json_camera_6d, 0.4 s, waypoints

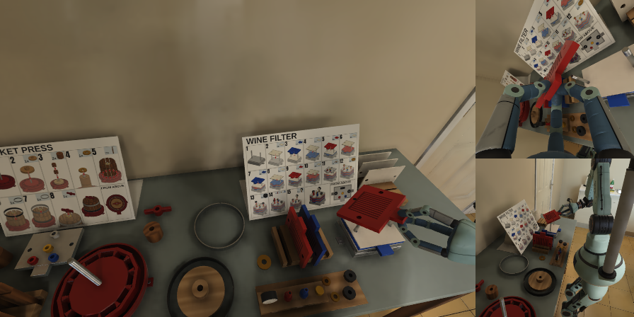R 410 150 546, -58 -22 79, 25 87 43, 5, tips 0 -15 145, 6 6 142, -4 7 143. Base. Head -9 44. Camera 1561, 0 -72 -69
{"arm": {"position": [0.410, 0.150, 0.546], "rotation": [0.776, -0.448, 0.444, 0.255, 0.867, 0.429], "gripper": 0.005, "thumb": [0.000, -0.015, 0.145], "index": [0.006, 0.006, 0.142], "middle": [-0.004, 0.007, 0.143]}, "base": [0.000, 0.000, 0.000], "head": [-0.155, 0.763]}

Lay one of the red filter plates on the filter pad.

{"arm": {"position": [0.435, 0.182, 0.570], "rotation": [0.947, -0.231, 0.221, 0.044, 0.779, 0.626], "gripper": 0.025, "thumb": [0.000, 0.013, 0.127], "index": [-0.019, -0.012, 0.119], "middle": [0.022, -0.013, 0.117]}, "base": [0.000, 0.000, -0.001], "head": [-0.155, 0.763]}
